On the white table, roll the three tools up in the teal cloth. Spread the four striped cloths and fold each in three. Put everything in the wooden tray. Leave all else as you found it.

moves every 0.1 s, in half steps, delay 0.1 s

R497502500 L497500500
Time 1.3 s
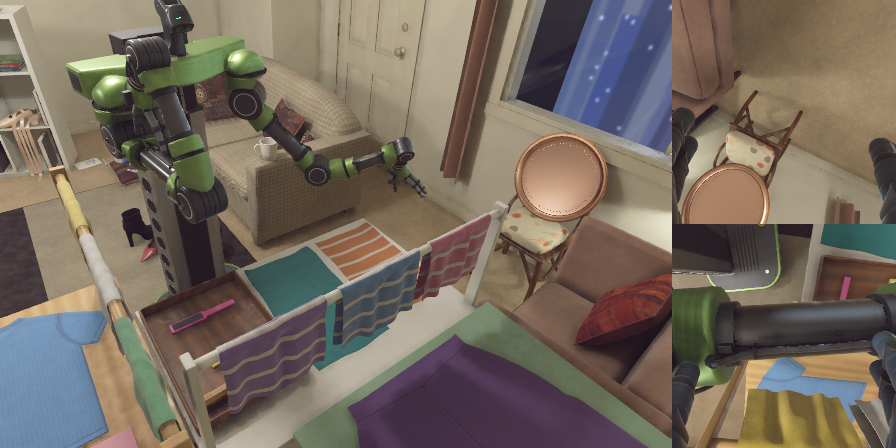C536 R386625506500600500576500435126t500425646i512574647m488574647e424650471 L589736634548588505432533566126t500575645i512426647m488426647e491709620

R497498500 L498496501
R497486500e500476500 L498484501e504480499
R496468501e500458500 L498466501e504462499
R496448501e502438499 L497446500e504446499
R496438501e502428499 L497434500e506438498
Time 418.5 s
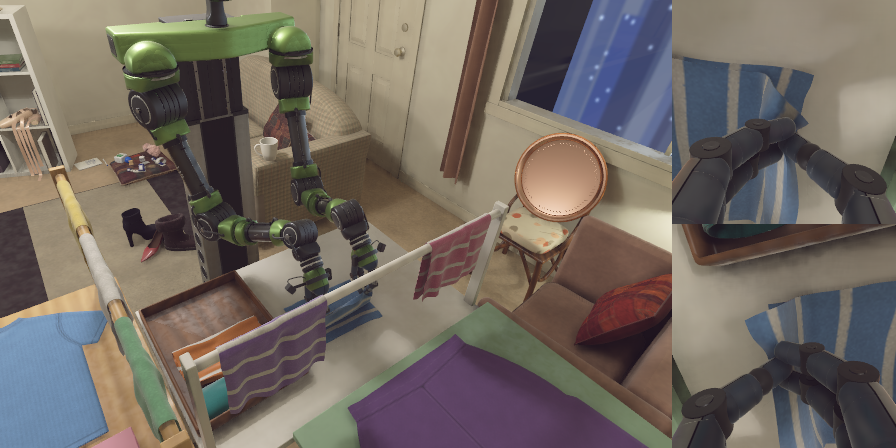C536 R500724450511599486447517583000t500498644i512502645m488501646e416701517 L534724476510598486561483423000t500504645i512500645m488492647e484703572

hold
hold
hold
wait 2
L498500501
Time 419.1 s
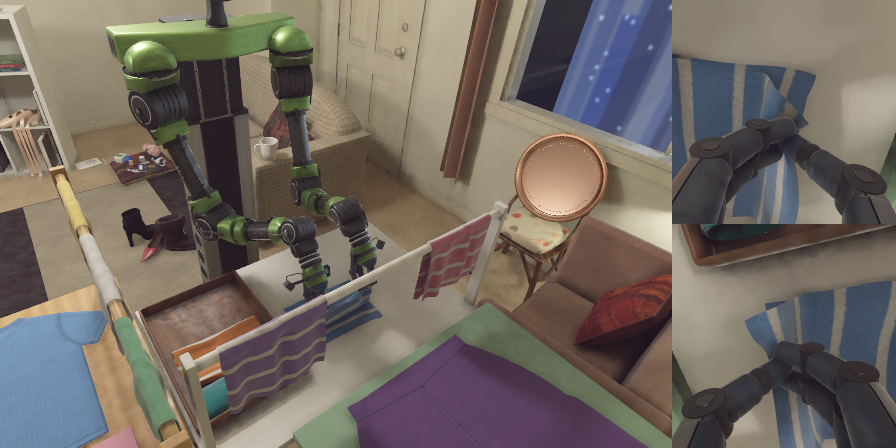C536 R500724451511598486447517583000t500498644i512502645m488501646e416701517 L533724476510599486561483423000t500504645i512500645m488492647e484703572

hold
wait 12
B498500500
B489500500
B474500500
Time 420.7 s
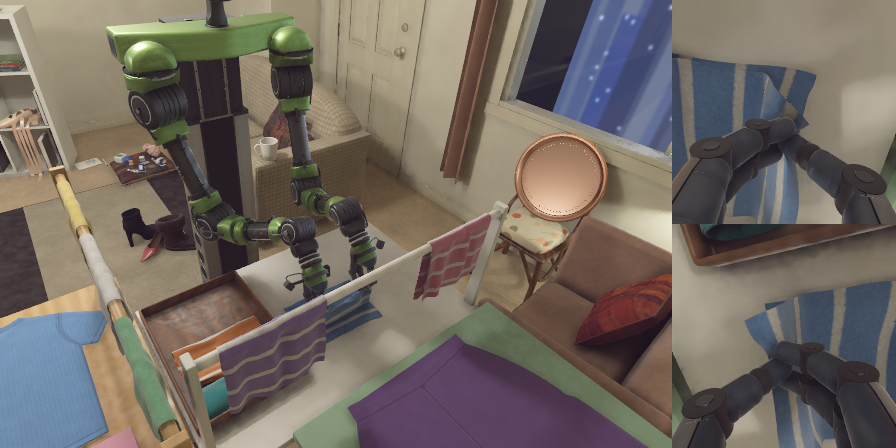C536 R500724451511599487447517583000t500498644i512502645m488501646e415701518 L533724477510599487561483423000t500504645i512500645m488492647e483703573

L497496505 B460500500
B454500500
B460500500
B475500500
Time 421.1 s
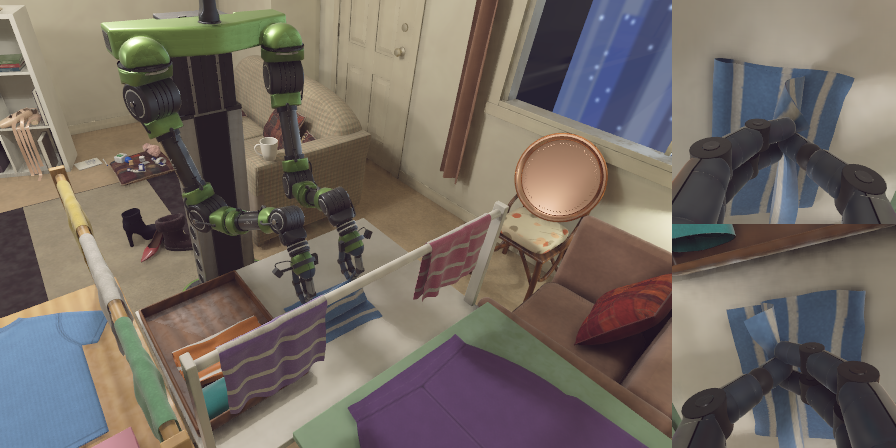C536 R488722466511598486448518583000t500498644i512502645m488501646e405701532 L521722491510598486561482423000t500504645i512500645m488492647e473703586

R507510489501500502500
hold
hold
hold
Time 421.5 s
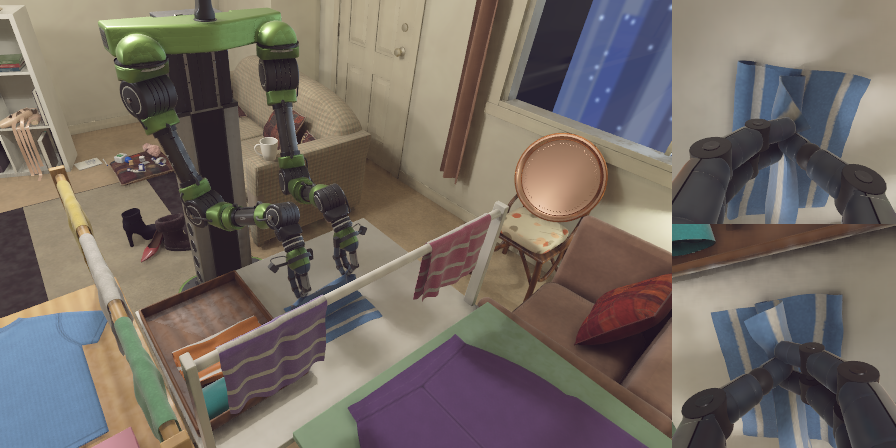C536 R489724465510599487447517583000t500498644i512502645m488501646e404701533 L522724491510599487561484422000t500504645i512500645m488492647e472702587

hold
hold
hold
hold
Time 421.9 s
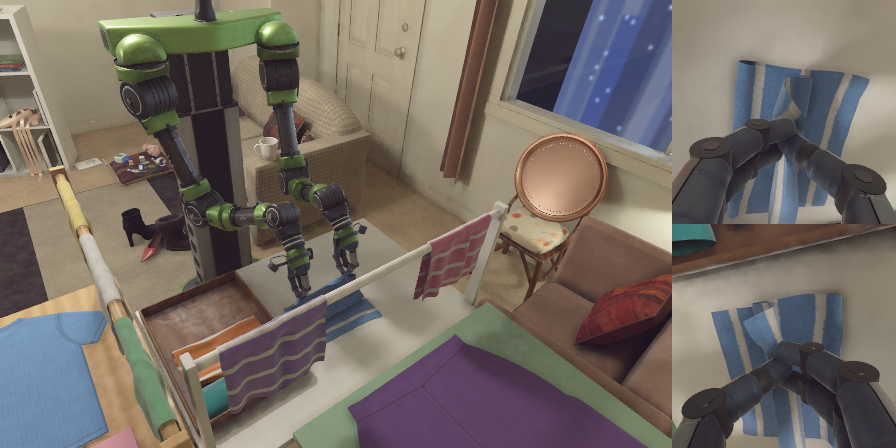C536 R487723467511598486447517583000t500498644i512502645m488501646e404701533 L521723492510599486561483423000t500504645i512500645m488492647e471703588

hold
hold
hold
hold
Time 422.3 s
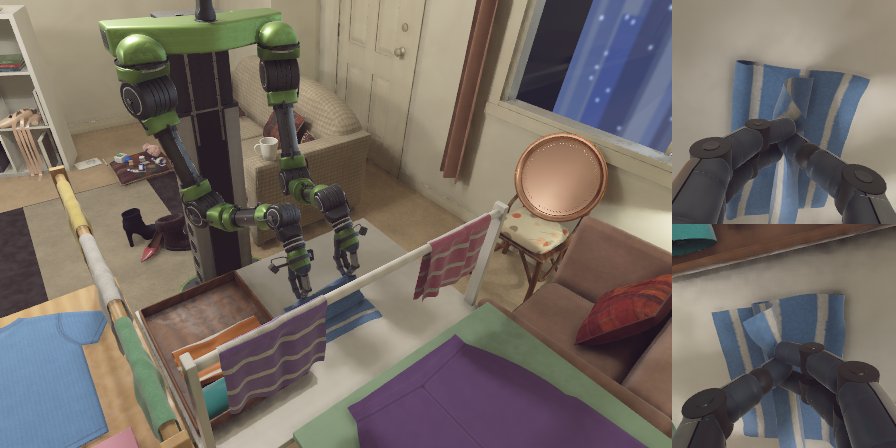C536 R488724466511599486447517583000t500498644i512502645m488501646e404701533 L521723492510599486561483423000t500504645i512500645m488492647e472703588

hold
hold
R493494508499500498500 L493494508499500498500
R485484520495500497500 L485484520495500497500
